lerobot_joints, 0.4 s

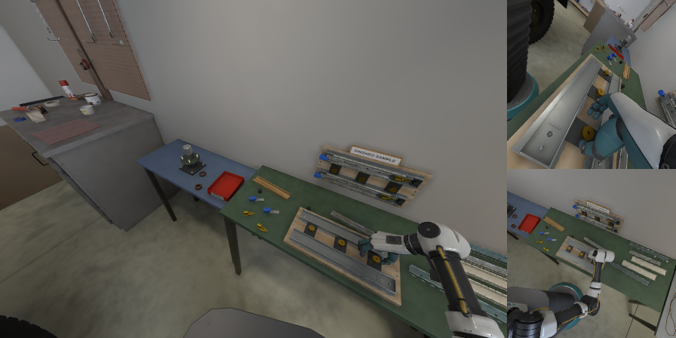R joints 14 38 87 72 -89 -68, 433 -364 41, 0 0 -100, 34 94 0, 48, tips 14 15 124, 24 78 125, 6 78 125, -10 40 66, -22 39 59. Torso joints 445. Base. Camera 75 12 698, 75 16 -64, 20 -98 0
{"j1.pos": 14.5, "j2.pos": 37.9, "j3.pos": 87.1, "j4.pos": 72.2, "j5.pos": -89.1, "j6.pos": -68.2, "grip.pos": 50, "thumb_x.pos": 14.4, "thumb_y.pos": 14.9, "thumb_z.pos": 124.3, "index_x.pos": 23.7, "index_y.pos": 77.6, "index_z.pos": 124.9, "middle_x.pos": 6.4, "middle_y.pos": 77.8, "middle_z.pos": 125.0, "ring_x.pos": -9.7, "ring_y.pos": 40.3, "ring_z.pos": 65.9, "little_x.pos": -21.5, "little_y.pos": 39.0, "little_z.pos": 59.4, "t1.pos": 444.7, "forward.pos": 0.0, "left.pos": 0.0, "turn_left.pos": 0.0}

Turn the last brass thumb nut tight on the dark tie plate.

{"j1.pos": 11.7, "j2.pos": 37.5, "j3.pos": 91.8, "j4.pos": 71.7, "j5.pos": -88.3, "j6.pos": -65.4, "grip.pos": 48, "thumb_x.pos": 15.5, "thumb_y.pos": 17.1, "thumb_z.pos": 124.3, "index_x.pos": 23.7, "index_y.pos": 77.7, "index_z.pos": 124.9, "middle_x.pos": 6.4, "middle_y.pos": 78.1, "middle_z.pos": 125.2, "ring_x.pos": -9.7, "ring_y.pos": 40.4, "ring_z.pos": 65.4, "little_x.pos": -21.4, "little_y.pos": 38.9, "little_z.pos": 59.4, "t1.pos": 444.7, "forward.pos": 0.0, "left.pos": 0.1, "turn_left.pos": 0.0}
